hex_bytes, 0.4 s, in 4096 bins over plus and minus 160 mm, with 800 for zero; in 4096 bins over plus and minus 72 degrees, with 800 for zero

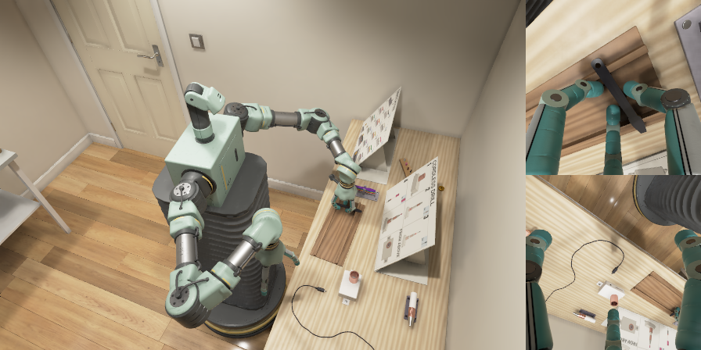R -51 1035 561, 0 100 0, 30 0 95, 142, tips 0 -82 147, 71 41 147, -71 41 147. L 260 1280 980, 0 100 0, 44 0 90, 27, tips 0 22 147, 18 -11 147, -18 -11 146. Base. Camera 2101, -6 73 68, 100 8 0

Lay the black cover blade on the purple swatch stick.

800800800800800800000800800800800800800800800800800800800800800800E148007B87FA7C78277FE83B8287FF800800800
